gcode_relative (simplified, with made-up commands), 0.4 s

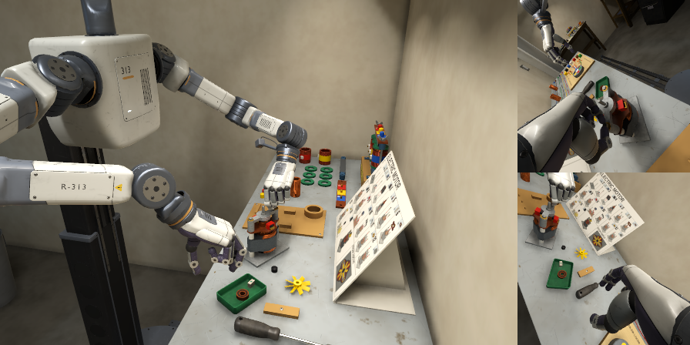R 440 -305 195, -2 -2 -100, 87 50 -3, 54, tips 15 12 124, 24 82 126, 6 81 126, -10 40 66, -21 39 59. L 493 61 136, 7 -2 -100, 25 97 -1, 0, tips 17 -35 106, 19 -56 108, 6 -45 63, -10 -43 56, -22 -42 51. Base. Camera 668 -846 644, -22 89 -39, 97 24 -1

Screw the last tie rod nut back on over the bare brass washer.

T1 G91 G1 X0.0 Y0.0 Z0.0 A0.0 B0.0 C0.0 S54.1
T2 G91 G1 X0.2 Y2.3 Z-1.1 A0.6 B0.1 C32.4 S4.4
T2 M100 (thumb) -0.3 10.7 3.2
T2 M100 (index) -2.0 -11.0 3.4
T2 M100 (ring) 0.1 1.6 0.3
